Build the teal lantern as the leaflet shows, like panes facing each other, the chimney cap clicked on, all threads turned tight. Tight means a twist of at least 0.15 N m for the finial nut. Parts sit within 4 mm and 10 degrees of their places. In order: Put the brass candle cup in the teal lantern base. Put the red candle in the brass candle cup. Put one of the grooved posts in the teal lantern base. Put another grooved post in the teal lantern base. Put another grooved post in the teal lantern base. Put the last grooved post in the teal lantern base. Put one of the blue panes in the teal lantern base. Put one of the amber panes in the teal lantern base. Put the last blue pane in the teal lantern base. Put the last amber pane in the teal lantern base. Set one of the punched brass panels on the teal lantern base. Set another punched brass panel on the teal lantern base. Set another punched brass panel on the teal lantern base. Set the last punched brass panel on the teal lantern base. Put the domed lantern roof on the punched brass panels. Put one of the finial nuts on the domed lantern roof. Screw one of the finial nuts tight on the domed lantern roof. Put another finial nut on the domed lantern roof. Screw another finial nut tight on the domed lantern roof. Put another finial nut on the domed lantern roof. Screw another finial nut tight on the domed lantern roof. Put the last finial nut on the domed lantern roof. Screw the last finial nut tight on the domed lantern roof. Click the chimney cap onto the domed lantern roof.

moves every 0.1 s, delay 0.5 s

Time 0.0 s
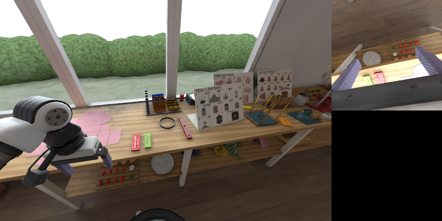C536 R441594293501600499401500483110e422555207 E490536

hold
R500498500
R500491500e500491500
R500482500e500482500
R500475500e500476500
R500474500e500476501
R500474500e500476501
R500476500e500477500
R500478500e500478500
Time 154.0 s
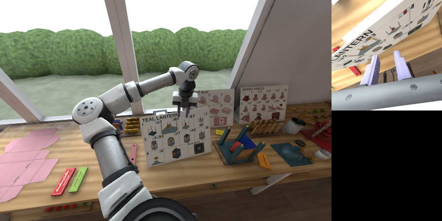C539 R521598357500600499600500491029e447558314 E493539

R443501516500477500500
R443503515500477500500e487504484
R444507515500477500500e488507486
R445511515501477500500e490507488
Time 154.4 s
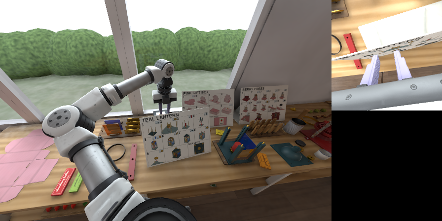C539 R494597364500600500596500528029e433557301 E493539

R446515515501477500500e491508489
R447519514501477500500
R448521514501477500500
R448523513501477500500
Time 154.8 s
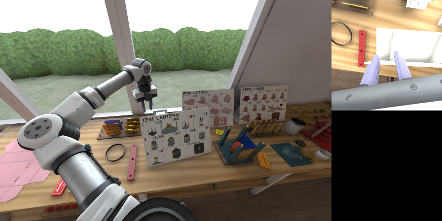C539 R471599370501600500582500558029e427559294 E493539

R448523513501477500500
R448523514501477500500
R449523514501477500500
R449524514501478500500
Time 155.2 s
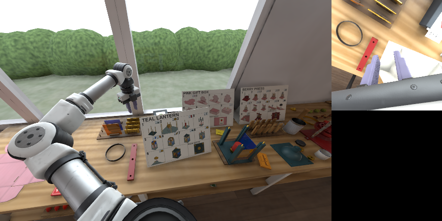C539 R451605375501600501561499579029e425561291 E493539

R449524514501478500500
R450522514501478500500
R454521513501479501500
R467520510501485501500
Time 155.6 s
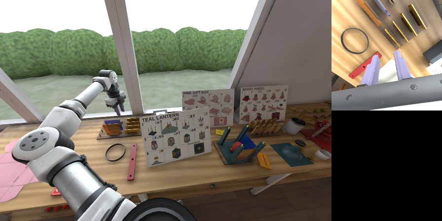C539 R427616382501600502527498596029e424567291 E493539

R481518507501491500500
R492511504
R497503501500499501500
R500500500
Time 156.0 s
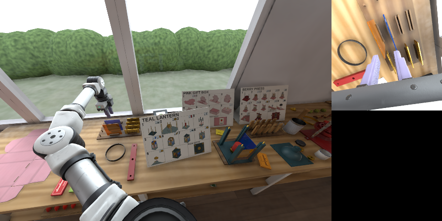C539 R406625387501600503496497600029e428572298 E493539

hold
hold
hold
R507507502500500500496
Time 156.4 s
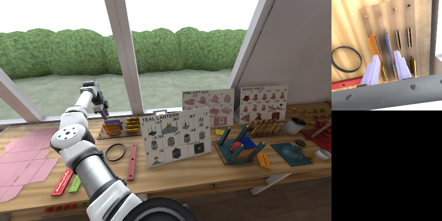C539 R400630388501600503488497599029e430575301 E493539

R513515504
R513523504
R509524503
R505523501
R502520500
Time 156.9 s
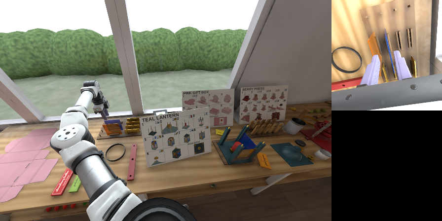C539 R400630388500600503488497599029e430575301 E493539

R500512500
hold
hold
R500500500500501500475
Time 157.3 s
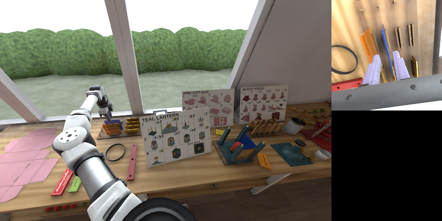C539 R405638390500600503488497599025e430579301 E493539

hold
R500500500
hold
hold
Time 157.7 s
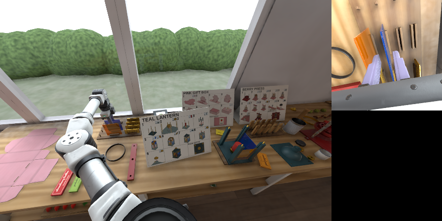C539 R406644390500600503488497599025e430581301 E493539

hold
hold
hold
hold
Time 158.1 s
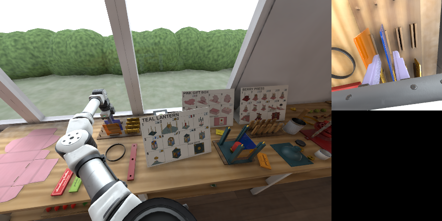C539 R406644390500600503489497599021e430581301 E493539

hold
R500488500
R500475500
R500459500
R501450500
R505445499
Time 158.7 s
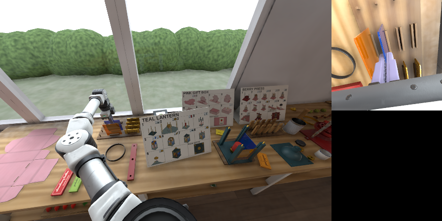C539 R406644390500600503489497599002e430581301 E493539

R510445497
R519447495500504500500
R527452494500507500500
R536459492500510500500
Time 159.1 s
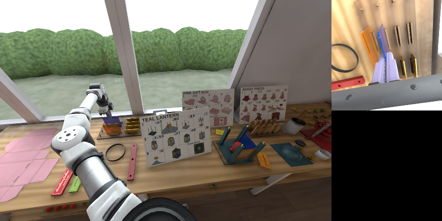C539 R406629390500600503489497599002e430574301 E493539

R543465490500512500500
R546468489500513499500e497486492
R547470489499512499500e500488495
R548471490499512500500
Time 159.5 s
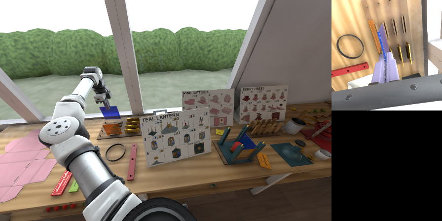C539 R413607388500600503494497600002e430563299 E493539

R548471489500512500500
R548471489500512500500
R548472489499512500500
R551475489499513500500
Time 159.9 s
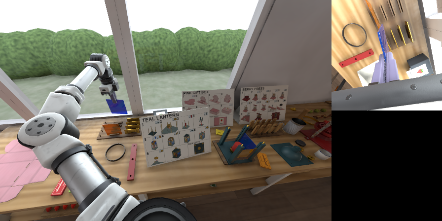C539 R431593384501600503511497599002e429556295 E493539

R553480489500513500500
R554486488500513499500
R554490487499512499500
R555494487499512500500
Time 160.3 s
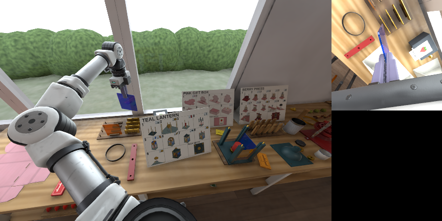C539 R451581380500600503528497596002e431550294 E493539

R555498487500512500500
R556500487500512500500e514500515
R555500488500512500500
R555500488499512500500
